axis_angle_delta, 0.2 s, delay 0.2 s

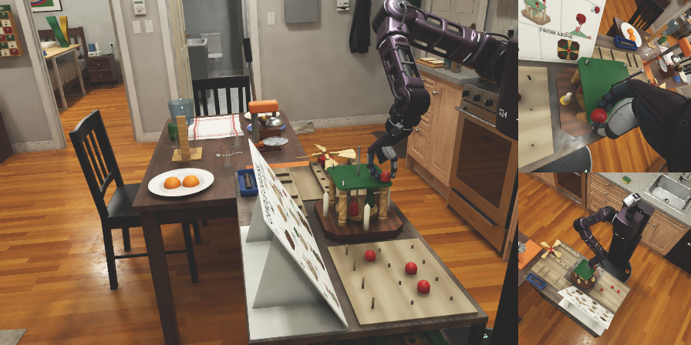R 415 -33 164, -17 19 -97, 66 -71 -26, 28, tips 12 18 104, 20 59 105, 5 59 105, -9 36 47, -18 35 43. Base. Camera 792 913 617, -5 -91 -40, -100 8 -5

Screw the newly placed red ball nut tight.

position: -0.1 0.2 0.1; rotation: 0.00 0.00 1.00 53.5; gripper: 3.2; thumb: 0.0 -0.1 0.0; index: 0.0 0.3 0.0; middle: 0.0 0.3 0.0; ring: 0.0 -0.2 0.5; little: 0.0 -0.1 0.4
base: 0.0 0.0 0.0
